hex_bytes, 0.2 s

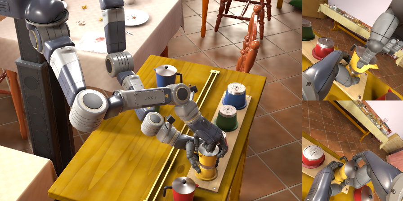R 189 1046 1167, 0 100 0, 94 0 -35, 56, tips 15 11 124, 24 83 125, 6 83 125, -10 43 56, -22 42 51. L 189 1119 1168, 38 48 -79, -90 0 -44, 48, tips 15 -15 124, 24 -77 125, 6 -80 125, -10 -40 63, -21 -39 57. Base. Camera 1159, 0 59 81, 100 0 0

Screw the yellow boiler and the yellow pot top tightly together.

80080080080080080090B800800800800800800800800800800800800800800800800800800800800800A6C8007F47F98008127F98048107FE8018017E680A7F47F3800800800
